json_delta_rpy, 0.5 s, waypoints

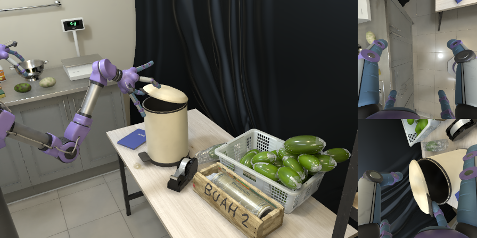R 771 -363 1183, 77 -31 -56, 1 88 -47, 111, tips 0 -64 179, 144 0 159, 2 67 179, -144 0 160. L 431 401 1232, 37 13 -92, 31 -95 -2, 195, tips 0 110 179, 110 0 179, 0 -110 179, -110 0 179. Camera -307 -1477 1812, 67 58 -46, 64 -77 -4

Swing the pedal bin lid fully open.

{"right": {"position": {"x": 57.8, "y": -29.5, "z": 100.5}, "rotation": {"roll": 5.5, "pitch": -3.7, "yaw": -4.5}, "grip": 0.55, "thumb": {"thumb_x": 0.0, "thumb_y": -0.2, "thumb_z": 0.0}, "index": {"index_x": 3.3, "index_y": 0.0, "index_z": -3.3}, "middle": {"middle_x": -3.1, "middle_y": -3.4, "middle_z": 0.0}, "ring": {"ring_x": -3.4, "ring_y": 0.0, "ring_z": -3.3}}, "left": {"position": {"x": 0.2, "y": -0.3, "z": -0.1}}}
